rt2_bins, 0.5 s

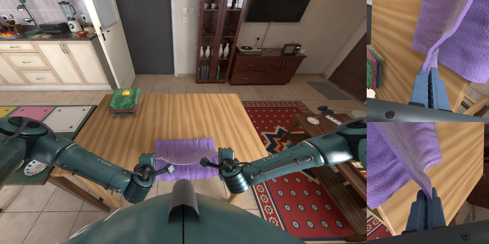R 426 -165 904, 76 -8 -65, 65 2 76, 3. L 403 129 904, 76 2 -64, -64 -2 -76, 3. Base. Head 0 45. Camera 111 0 1429, 71 0 -71, 0 -100 0

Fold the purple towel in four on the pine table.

0 113 127 100 128 111 128 254 113 127 100 128 110 128 255 128 128 128 128 128
